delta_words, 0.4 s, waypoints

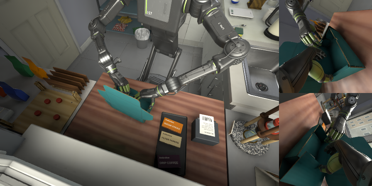R -116 663 438, -11 88 -45, 87 -14 -47, 51, tips 15 13 124, 21 80 126, 4 79 125, -12 79 122, -27 81 109. L 14 679 371, -28 88 -38, 91 12 -40, 69, tips 15 -5 124, 21 -89 125, 4 -89 125, -13 -89 122, -28 -91 109. Base. Camera 770, -1 83 55, 100 1 0

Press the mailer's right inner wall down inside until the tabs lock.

R left 28 up 27 away 24 tipaway 2 ccw 3 tipright 14 close 10t501509500i500494500m500496500r500500500l500500500 L down 6 away 2 tipaway 0 open 1t503500500i500500500m500500500r500500500l500501500 B500500500
